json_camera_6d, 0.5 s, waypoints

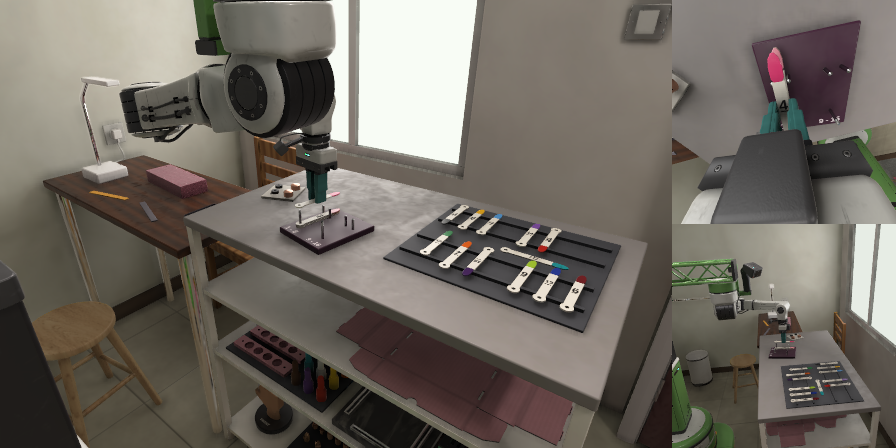R -45 -67 1036, 1 90 43, 66 32 -68, 15. Base. Camera 1321, -1 -90 -44
{"arm": {"position": [-0.045, -0.067, 1.036], "rotation": [0.752, -0.292, 0.591, 0.659, 0.323, -0.679], "gripper": 0.015}, "base": [0.000, 0.000, 0.000]}

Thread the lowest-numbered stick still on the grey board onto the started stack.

{"arm": {"position": [-0.045, -0.064, 1.038], "rotation": [0.752, -0.292, 0.591, 0.659, 0.324, -0.679], "gripper": 0.010}, "base": [0.000, 0.000, 0.000]}
